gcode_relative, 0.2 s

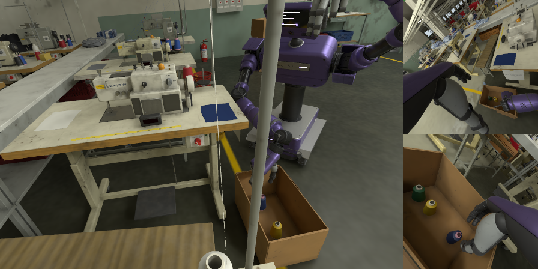R 908 128 233, -10 1 -99, 89 -46 -9, 73, tips 26 32 218, 42 132 220, 11 132 219, -17 70 116, -37 69 104. L 728 230 1129, 0 0 -100, -100 0 0, 168, tips 26 19 216, 41 -182 218, 11 -183 219, -17 -70 115, -37 -68 105. Camera 1937 459 1270, -66 -53 -53, -59 80 -6

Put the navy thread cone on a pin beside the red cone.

T1 G91 G1 X0.7 Y-0.9 Z-26.6 A0.9 B-0.5 C-0.5 S73.1
